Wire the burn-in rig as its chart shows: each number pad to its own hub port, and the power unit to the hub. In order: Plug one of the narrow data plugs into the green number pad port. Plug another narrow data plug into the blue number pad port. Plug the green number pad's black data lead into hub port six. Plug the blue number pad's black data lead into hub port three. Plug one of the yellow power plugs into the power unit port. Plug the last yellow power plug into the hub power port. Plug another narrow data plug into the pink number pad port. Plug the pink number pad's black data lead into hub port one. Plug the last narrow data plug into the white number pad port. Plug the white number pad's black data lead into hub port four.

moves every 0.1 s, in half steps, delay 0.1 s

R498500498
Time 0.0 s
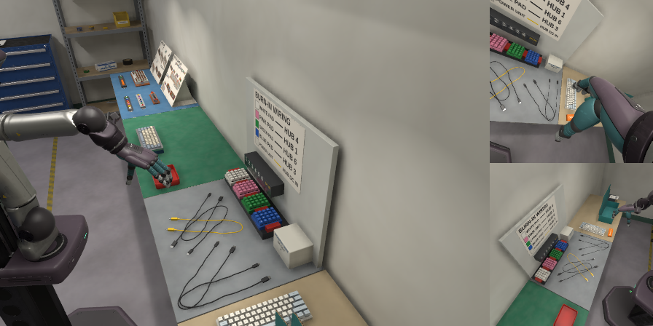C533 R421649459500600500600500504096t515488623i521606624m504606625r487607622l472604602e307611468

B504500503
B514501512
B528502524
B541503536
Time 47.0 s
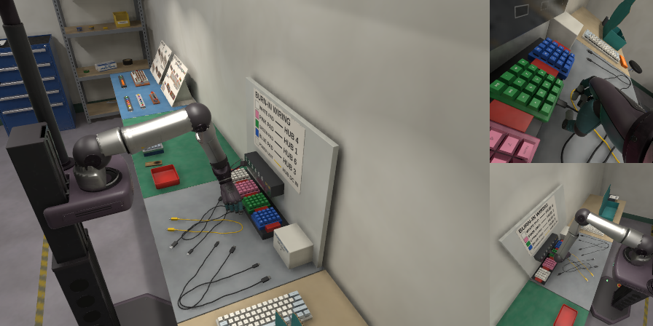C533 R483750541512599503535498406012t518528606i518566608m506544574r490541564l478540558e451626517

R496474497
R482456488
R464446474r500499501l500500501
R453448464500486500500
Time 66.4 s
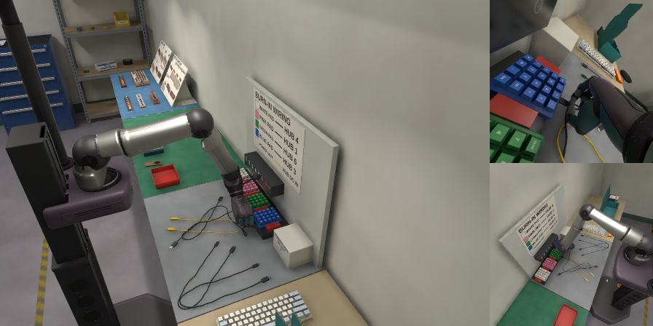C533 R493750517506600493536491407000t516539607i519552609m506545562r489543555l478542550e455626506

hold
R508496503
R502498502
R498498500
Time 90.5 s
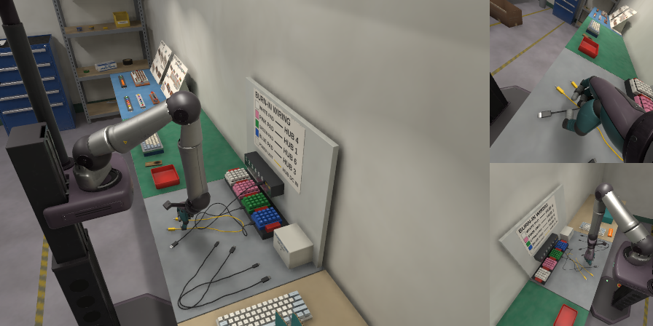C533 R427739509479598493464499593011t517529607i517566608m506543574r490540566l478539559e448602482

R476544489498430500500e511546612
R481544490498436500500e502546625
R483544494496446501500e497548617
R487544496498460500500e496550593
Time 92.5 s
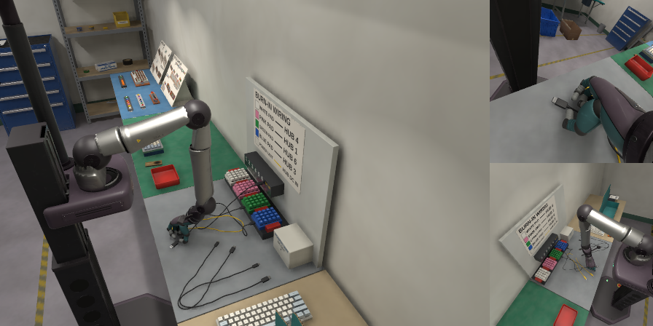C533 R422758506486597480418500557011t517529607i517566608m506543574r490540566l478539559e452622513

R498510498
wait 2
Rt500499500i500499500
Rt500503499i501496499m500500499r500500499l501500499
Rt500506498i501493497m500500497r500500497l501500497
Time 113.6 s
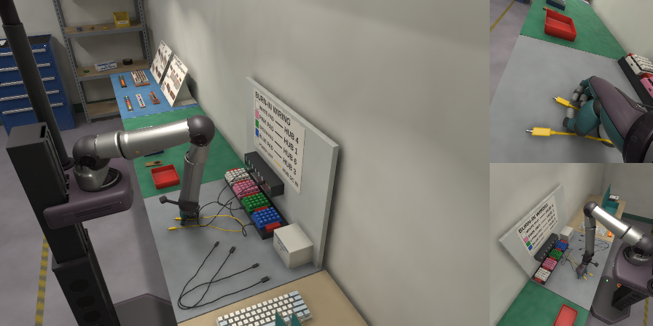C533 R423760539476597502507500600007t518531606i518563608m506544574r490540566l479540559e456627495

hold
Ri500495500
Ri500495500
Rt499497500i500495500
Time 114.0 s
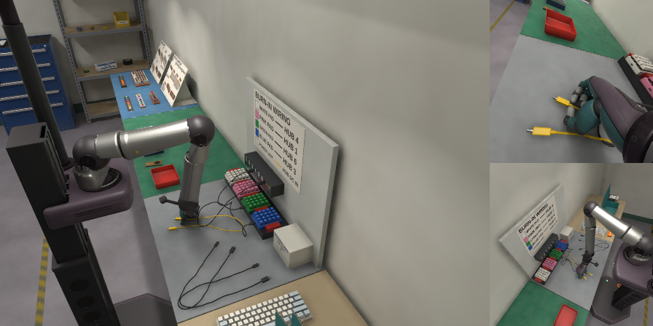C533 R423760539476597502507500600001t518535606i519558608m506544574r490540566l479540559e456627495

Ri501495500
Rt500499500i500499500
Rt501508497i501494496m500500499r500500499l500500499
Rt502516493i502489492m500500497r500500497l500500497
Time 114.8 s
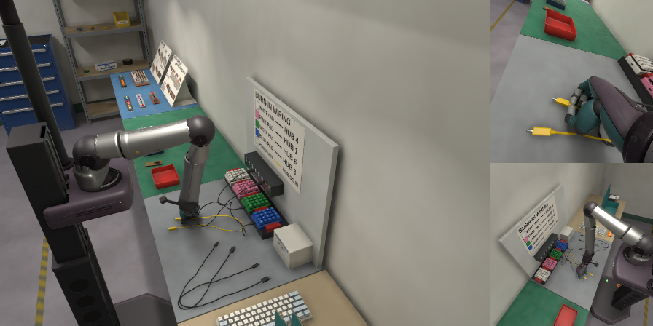C533 R423760539476597502507500600000t518538605i519552606m506544571r490540563l478540557e457627495

Rt501507497i501493497m500500497r500500497l500500498
Ri499492496m500500497l500500498
Rm500500497r500501497l500500498
hold
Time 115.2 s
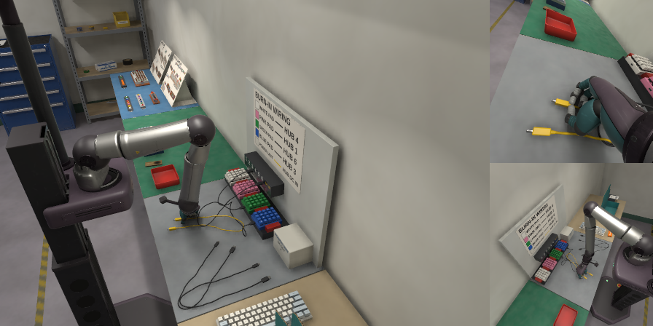C533 R423760539476597502507500600000t518538605i521552608m506544567r490540560l479541554e457627495

Rt501509496m500500497r500501498l500501498
hold
R498500498
R498502498i500492495m500501499r500501499
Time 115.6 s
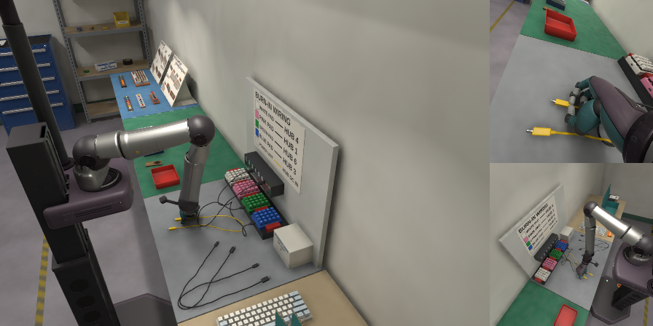C533 R423760539476597502507500600000t518538606i521552608m506544564r490541557l478541552e456627495

hold
Rt501510495i501491494
Rt502512494i503489493m500501500r499501499
Rt502513493i503487492
Rt502515491i503486490
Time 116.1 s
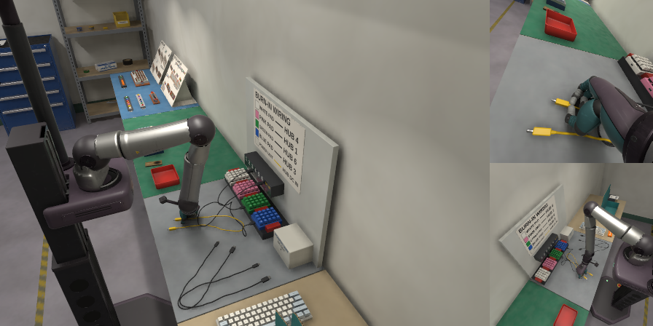C533 R423760539476597502507500600000t517538606i519552608m506545563r490542556l478542551e457627495

R498500498t503518489i504484488
R498490498i504483488
R498478498t503518489
R498464500t502514492i503486491l500500499
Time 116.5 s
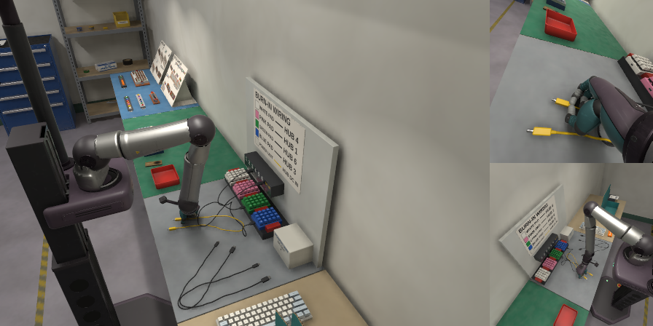C533 R423760539476597502507500600000t517538605i519551607m506545563r490543556l478542551e456627495

R498456500t502510495i502490494m500500499r500501499l500501499
R500454500t502509496i502492495
R500460498
R498474498
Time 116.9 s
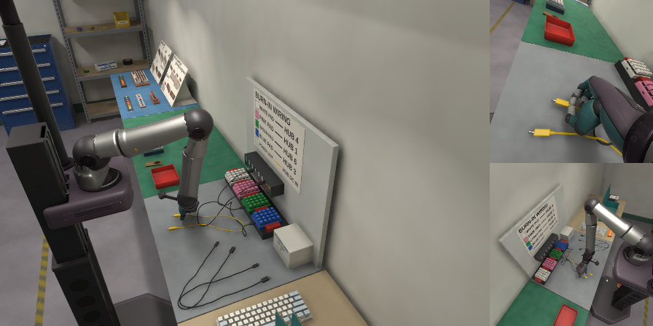C533 R423755539476597502507500600000t517538606i519552608m506545562r490543555l478542550e455620495

hold
hold
hold
R500482498500502500500
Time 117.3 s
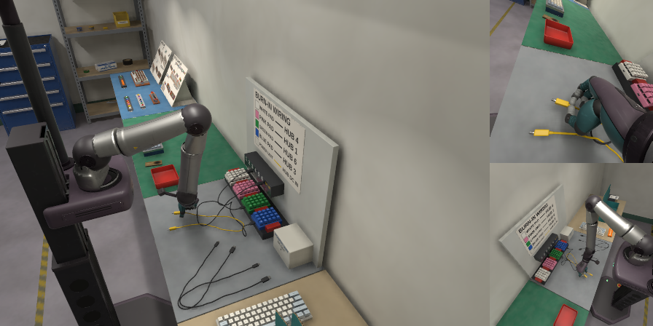C533 R423751539476597502507500600000t517538606i519552608m506545562r490543555l478543550e454617494

R503464496500504500500
R509442491500512500500
R518428482500524500500
R532418468500538500500
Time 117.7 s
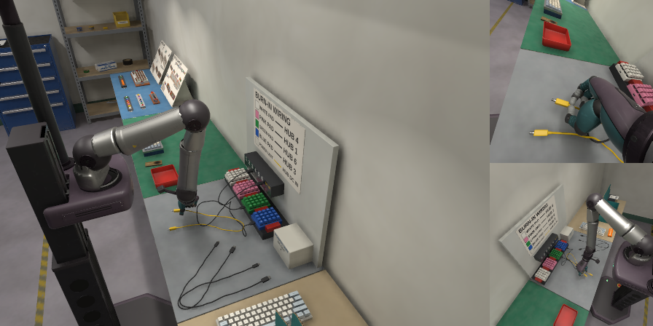C533 R423746539476597502509500600000t517538606i519552608m506545562r490543555l478543550e453612493

R548412453500552502500
R563418439500562502500
R571426430498568502500
R575442426498570500500t502510495i502490494m500500501l501499501
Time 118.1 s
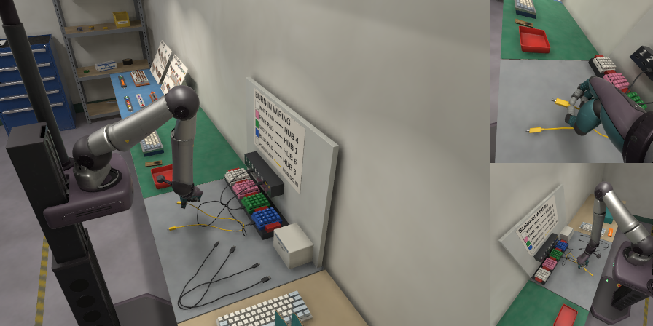C533 R430732532477597508535500594000t517538606i519552608m506545562r490543555l478543550e446598484

R577454425498572500500i502491494
R577464427500572500500i502490494
R577472427500572500500i502491494
R577480427500572500500
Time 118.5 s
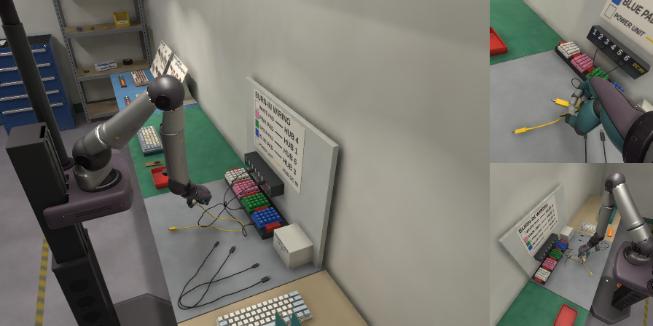C533 R442724522481597515566501575000t517538606i519552608m506545562r490543555l478542551e439588476

R575486430498572500500i502490494
R574492432498572500500i502491494
R574496432498572500500t502511494i502489493
R574502432500572500500t502513493i502488492
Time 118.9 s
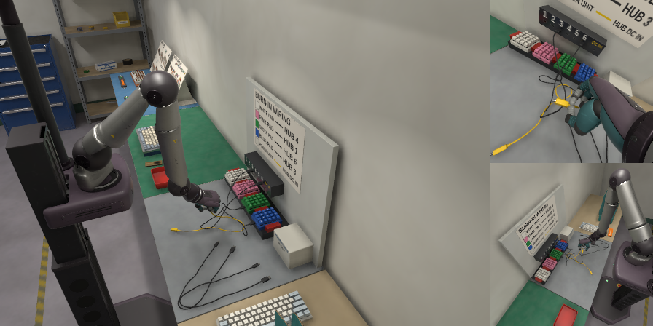C533 R457721509489597522593502538000t517538606i519552608m506545562r490543555l478542551e435584475

R574506432500572500500t503515491i503486490
R572510434500572500500t503517490i503484489
R574516436498572500500t503517489i503484488
R574522436498572500500t502514492i503487491m500500501r500499501
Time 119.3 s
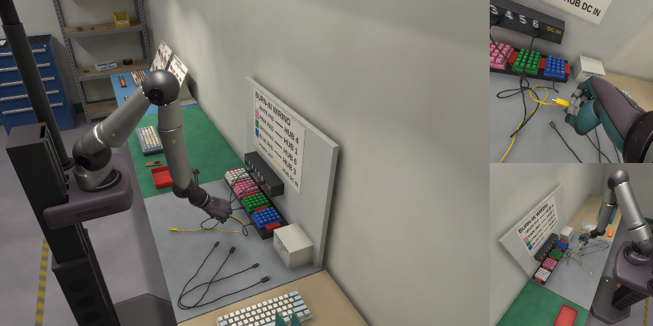C533 R470722498499597526600502497000t517538606i519551608m506545563r490543555l478542551e436585477

R576528436498572500500t502512493i503489492m500499502r500499502l500500501
R578534435498572500500t502513493i503488492
R580542437500572502500
R585554438500572502500t502514492i503487491m500500501r500500501l501499501
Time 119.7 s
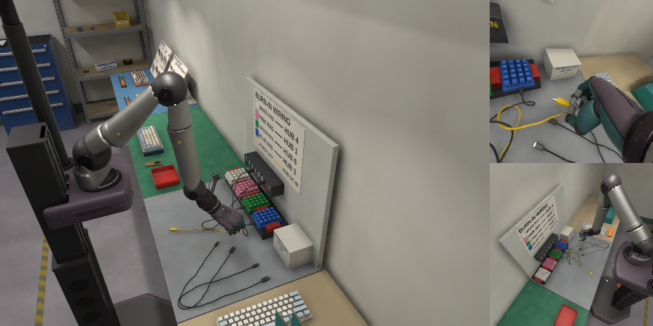C533 R483726487508597524590503457000t517538606i519551608m506544564r490542557l478542552e441589485

R585564442500570500500
R582574449498564500500t502515491i503486490
R573578460498556500500t503516490i504485489
R561574474498540500500
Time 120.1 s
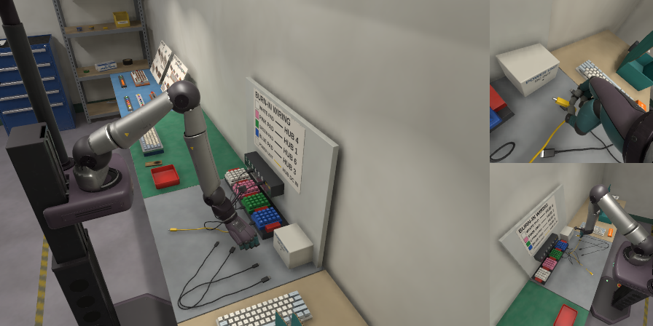C533 R495735477515597520569504428000t517538606i519551608m506544565r490542558l479541553e448601498

R549566488498524498500
R536552495498512498500t503518489i504484488m500500499r500500499l500501499
R526538501
Rt502515491i503486490m500501498r500501498
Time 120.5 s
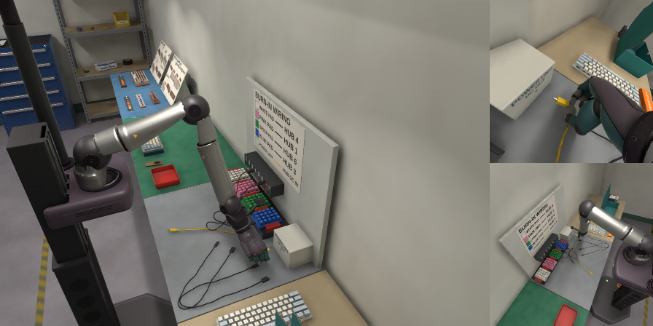C533 R507748473520597516551504414000t517538606i519551608m506544565r490542558l479541552e451618511

R506508501t502511494i502490493m500501498r500501498l500501499
Rt502509495i502491494
Rl500500499
hold
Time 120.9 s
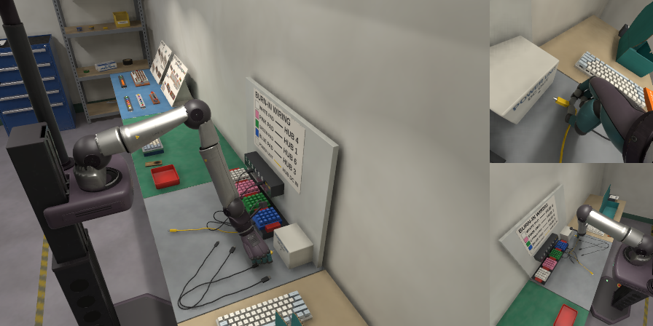C533 R509750473520597515550503413000t517538606i519551608m506545562r490543556l478542551e452622514

hold
Rt502507496i502493495m500500501
Rt501505498i501495497m500499502r500499502l501499502
Rm500499504r500499503l501499503
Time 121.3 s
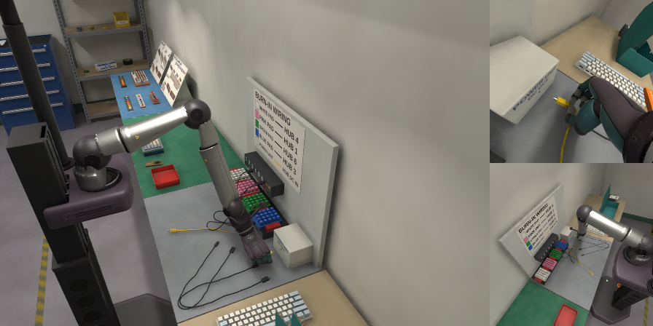C533 R509750473520597515550503413000t517538606i520552609m506545562r490543556l478542550e452622514

hold
Rt501507497i500493496
Rt502507496i502492495
Rt502508496i502492494
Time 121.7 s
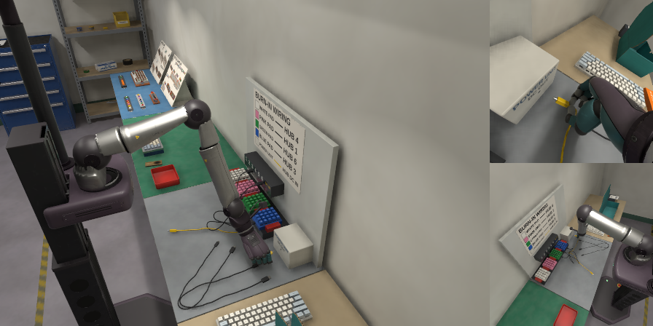C533 R509750473520597515550503413000t516538607i519552609m506544566r490542559l478541553e452622514

Ri501491494m500500499r500500499l500500499
Rt501507497i497494496
Rt500505498i496496497m500500499r499500500l501500500
Rm500500502r500500501l501500501
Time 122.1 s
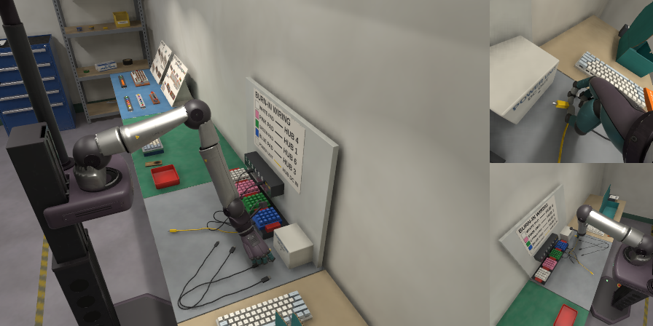C533 R509750473520597515550503413000t517538606i523551609m506544566r490542558l478541553e452622514

hold
Ri501494496r500499502l500499502
R494504497499504504500
R496504499497510506500
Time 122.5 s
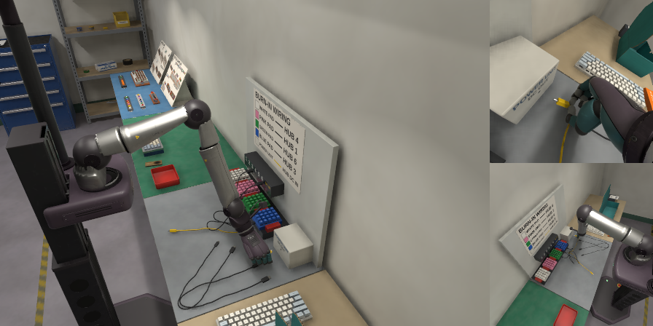C533 R509750473520597515550503413000t516538607i519552609m507544567r490542559l479541554e452622514

R500504502497518510500
R508498511495522511500t502506497l500500499
R512494517494526513500i501493495r500501499e414656644
R513492519492528513500t502507497i501492495m500500499l501501499e424638597
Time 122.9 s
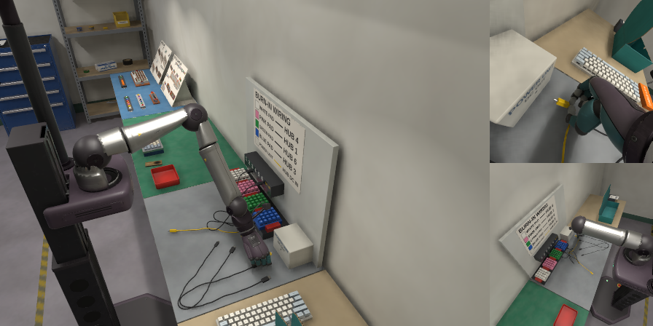C533 R508752472516598512542505409000t516538607i519552609m507544567r490541560l478540555e445635533

R508494513490530515500t503508496i502492494m500500498r500501498l501501499
R505498509490532515500i502491494
R505500509492532517500t503509495
R505502509492532517500t503510495i502490494r500500499l500500499
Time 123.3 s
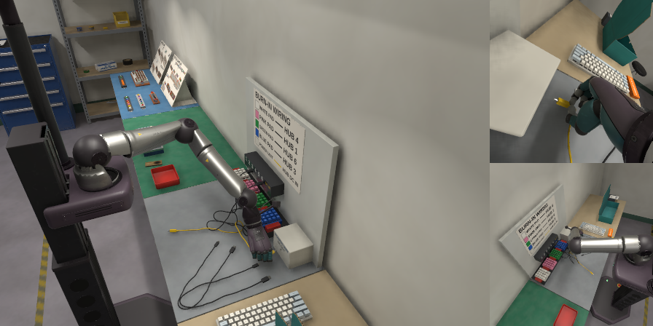C533 R510751475509599506527503404000t516538606i519552609m507544566r490542559l479541553e435655546

R507502507492528515500i502490493m500500499
R509502507494524513500t503511494i502489492
R509500507495516509500
R509498505t503510495i502490494r500501499l500501499
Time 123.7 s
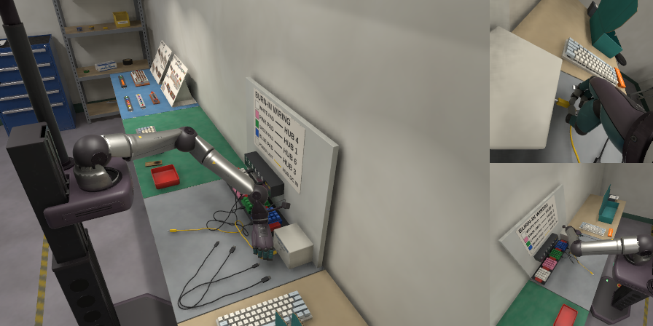C533 R511751477501600501511501401000t516538606i520552609m507544565r490542558l478541553e435662543

R506498503500504502500m500501499r500501498
hold
Rm500501499l500500499
hold
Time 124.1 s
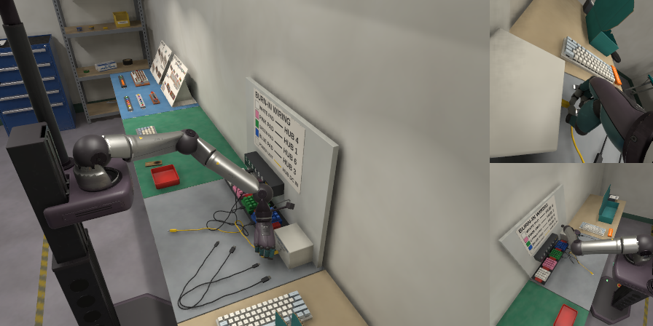C533 R512751478498600500506500400000t516538607i519551609m507545564r490543557l478542552e436663541

hold
hold
R498500502500508500500
R497500506500516500500
R495500511498526500500
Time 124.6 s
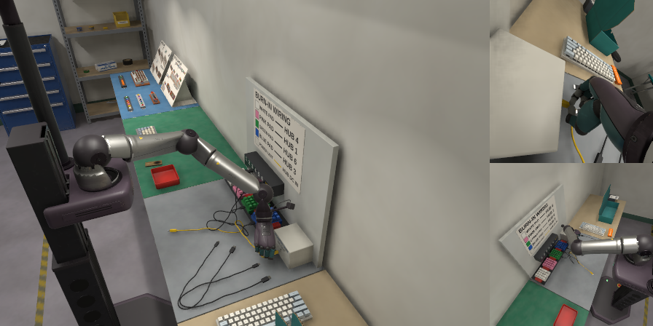C533 R512751478498600500505500400000t516538607i519551609m507545563r490543556l478541551e436663541

R493500511500530500500
R494500513500532500500
R493498511500532500500
R493498509500528500500
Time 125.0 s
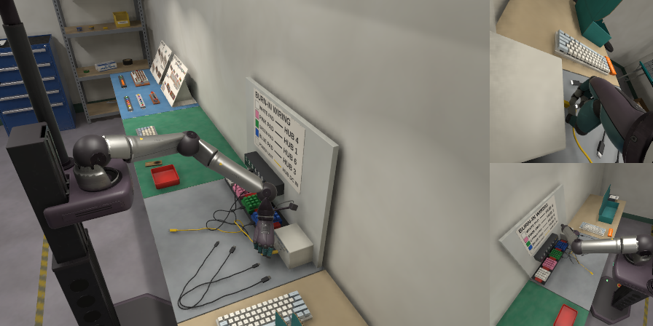C533 R512752480498600500489500401000t516538607i519552609m507545563r490543556l478541551e438664539

R495498507500522500500
R495500505
hold
hold
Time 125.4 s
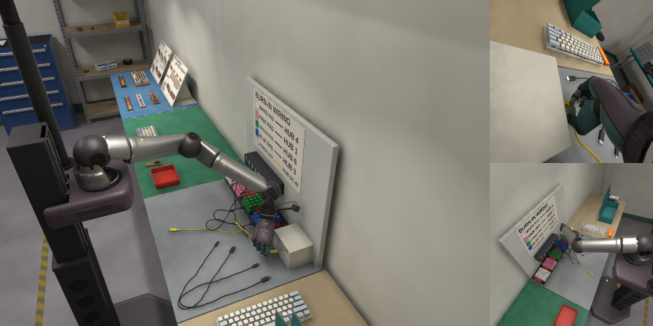C533 R511751482498600500475499403000t516538607i519552609m507545563r490543556l478541551e439664537

hold
hold
hold
Ri502490493m500500499
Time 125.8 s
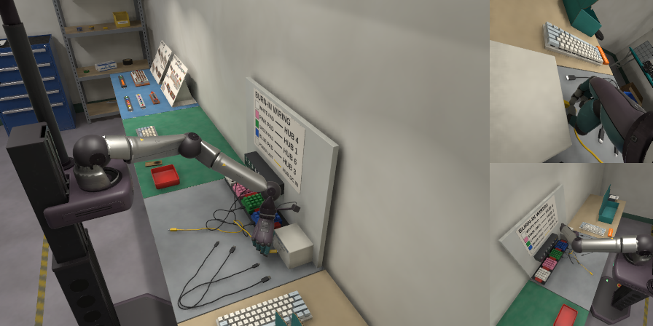C533 R511752482498600500475499403000t516538607i519552609m507545563r490543556l478541551e439664537

hold
hold
hold
hold
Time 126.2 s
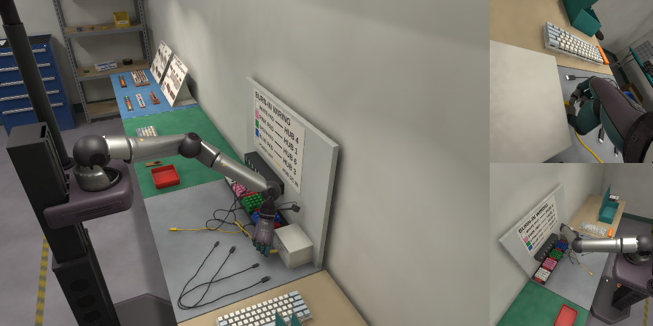C533 R511752482498600500475499403000t516538607i520551609m507545563r490543556l478541551e439664537

R500498498
R501496496500490500500e491504507
R503494492500478500500e486504516
R503494490500468498500
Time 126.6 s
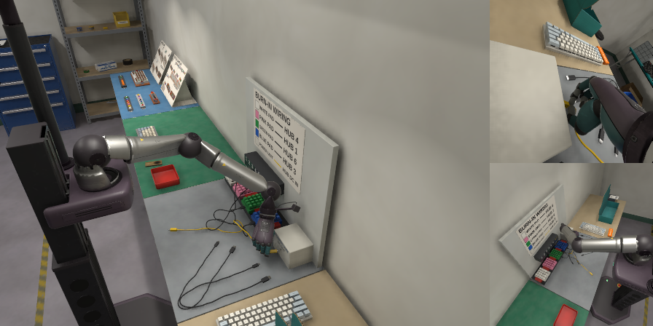C533 R511751482498600500476500403000t516538607i520552609m507545562r490543556l478541551e439664537

R504496485500464498500
R504496485500462498500
R504498485500462500500
R504498487500464500500
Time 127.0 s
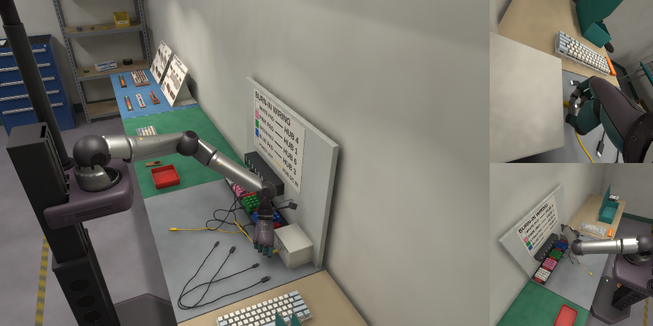C533 R512751480499600500492500400000t516538607i520552609m507545562r490543556l478541551e437664541

R504498487500470500500
R501498490500480500500
R499498494
hold
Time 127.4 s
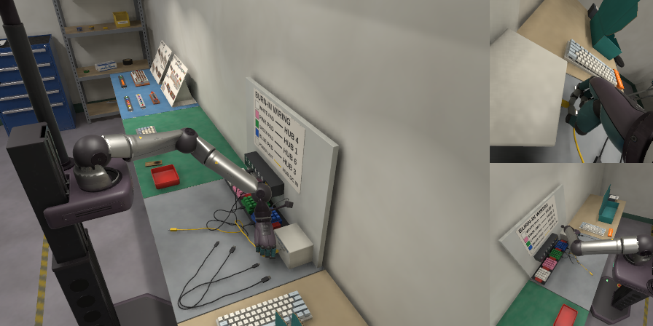C533 R513751478499600500512500401000t516538607i520552609m507545562r490543556l478541551e436662543

hold
hold
R500500498500496498500
R502500500502492498500
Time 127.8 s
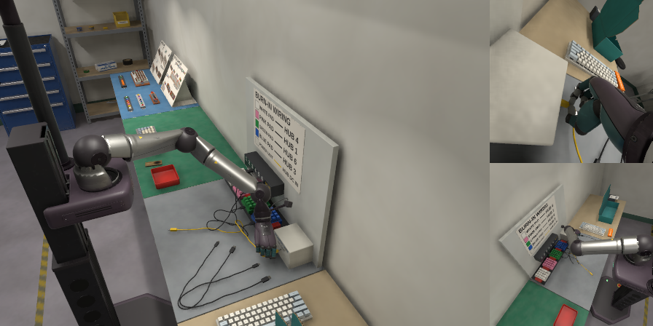C533 R513751478499600499515500401000t516538607i520552609m507545562r490543556l478541551e435662543

R504500501502492498500
R508498503
R510498503
R510498503
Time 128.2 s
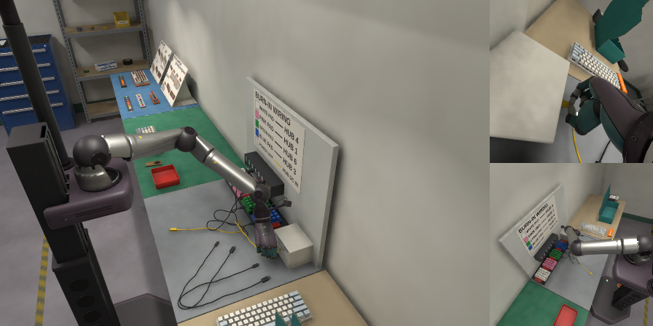C533 R513751478500600500518500402000t516538607i520552609m507545562r490543556l478541551e435661543

R508498503t503511493
Rt503513492i502488491
Rt503515491i502486489
Rt504517490i503484488
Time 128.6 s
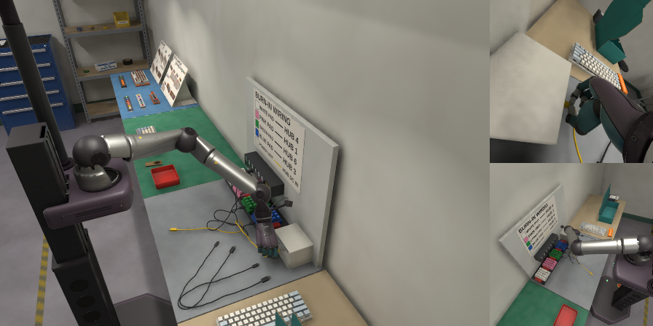C533 R514751478499600500518500402000t516538607i520552609m507545562r490543556l478541551e436662543

Rt505518488i504483486
Rt505520487i504481485
hold
hold
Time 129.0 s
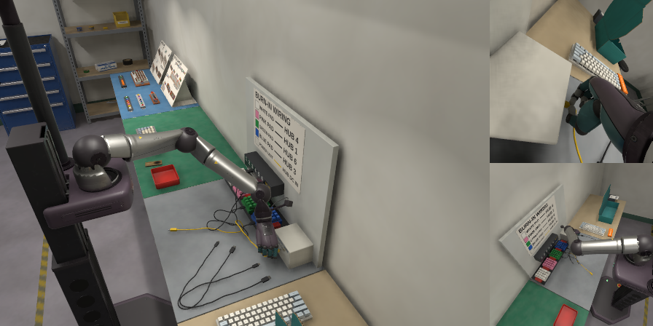C533 R514751478500600500518500402000t515539607i519552609m507545562r490543556l478541551e436662543

hold
hold
hold
R506494501
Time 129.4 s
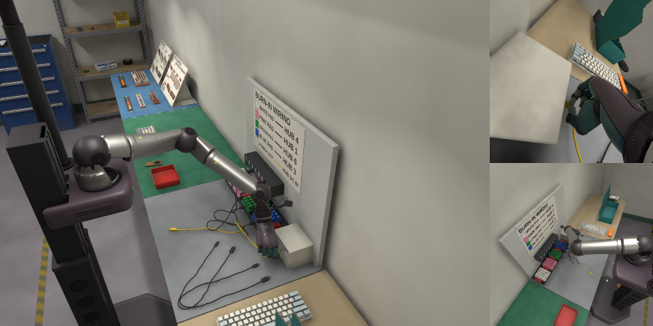C533 R514751478500600500518500402000t515539607i519552609m507545562r490543556l478541551e436662543

R508492503
R511490505
R515492506
R517494508
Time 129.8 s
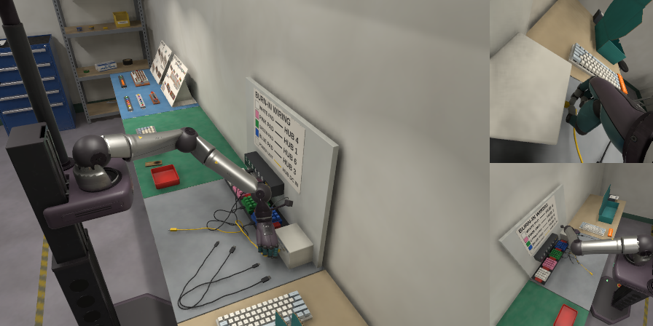C533 R515751478499600500518500402000t515539607i519552609m507545562r490543556l478541551e436661542

R517496508
R517496508
R513496506
R506496503
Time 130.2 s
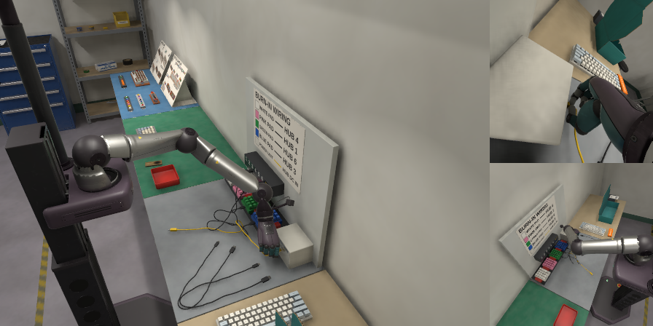C533 R516750479499600500518500402000t515539607i519552609m507545562r490543556l478541551e436662542

R502496502
R498496500
R494496499
hold
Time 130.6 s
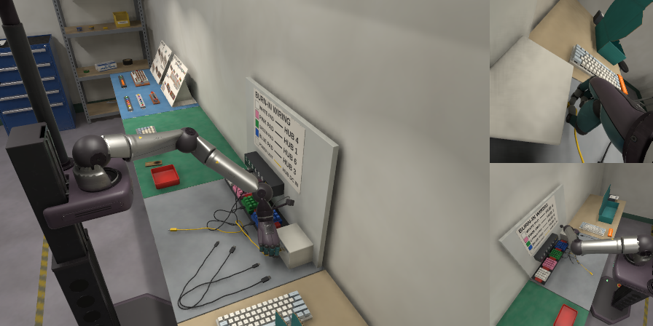C533 R516750479500600500519500402000t515539607i519552609m507545562r490543556l478541551e436661542

hold
Rt504516490i503484488
Rt503512493i502488491m500500499r500501499l500501499
Rt503510494i502490492
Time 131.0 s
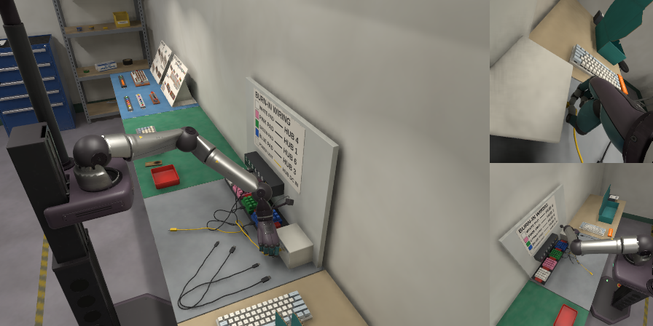C533 R516750479500600500519500402000t515539607i519552609m507545562r490543556l478541551e436661543

Rt503512493i502488491l501500500
Rt503511493i502489492m500500501
Rt504513492i503487490
Rt504515491i503485489
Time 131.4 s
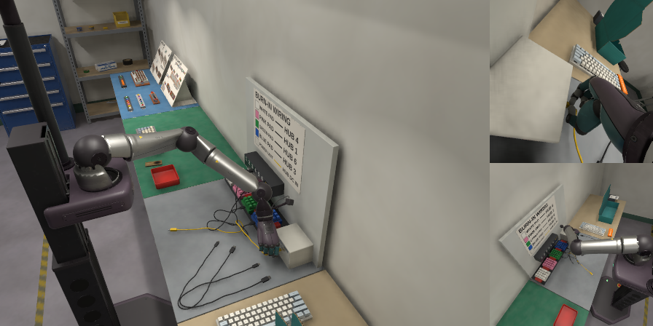C533 R516750479500600500519500402000t515538607i519552609m507545562r490544555l478542550e436661543

Rt504517489i504484487
Rt504519488i504482486
Rt505520486i505481484
hold
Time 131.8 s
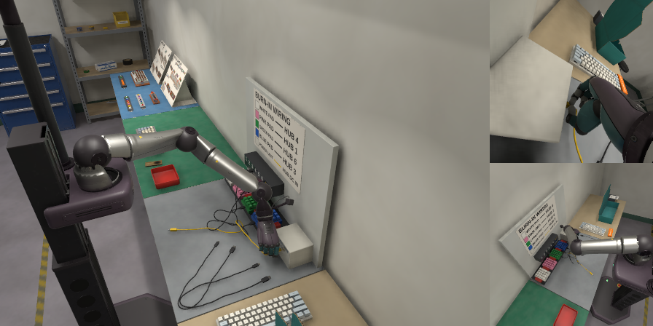C533 R516750479500600500519500402000t515539607i519552609m507545563r490544555l478542550e436661543

hold
hold
Rt505518488i504483486m500500501r500499501l500500501
Rt503509494i502493493m500500503r500497503l501499503
